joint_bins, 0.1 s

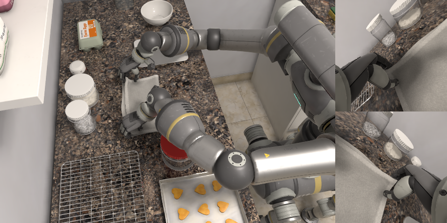R joints 75 46 -29 94 44 -83 26, 744 -317 22, 0 0 -100, 100 -6 0, 24, tips 12 22 104, 18 58 105, 3 59 105, -11 58 102, -23 60 92. L joints 121 6 -100 75 61 -68 75, 753 -88 22, 0 0 -100, -100 6 -1, 23, tips 13 -22 104, 18 -58 105, 3 -58 105, -10 -58 102, -23 -60 91. Torso joints 156. Camera 688 432 871, -6 -56 -83, -98 17 -4

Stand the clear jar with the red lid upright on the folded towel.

128 128 128 128 128 128 128 86 128 128 128 128 128 128 128 128 128 128 128 128 128 128 128 128 128 128 128 128 128 128 84 128 128 128 128 128 128 128 128 128 128 128 128 128 128 128 128
